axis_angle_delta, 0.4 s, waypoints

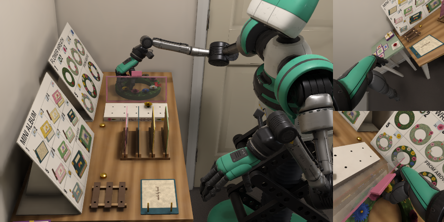R 587 -398 40, -2 9 -100, 97 26 1, 17, tips 15 24 124, 15 67 125, 6 45 63, -10 43 56, -22 41 51. L 360 473 206, 0 0 -100, -100 0 0, 96, tips 15 12 123, 21 -106 124, 4 -106 125, -13 -107 122, -28 -104 102. Base. Camera 630 1263 924, -12 -85 -52, -99 12 3

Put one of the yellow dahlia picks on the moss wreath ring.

right position: -0.1 0.0 1.4; gripper: 2.1; thumb: 0.0 -0.2 0.0; index: 0.0 0.3 0.0; middle: 0.0 0.0 0.0; ring: 0.0 0.0 0.0; little: 0.0 0.0 0.1
left position: 0.0 0.0 0.0
base: 0.0 0.0 0.0
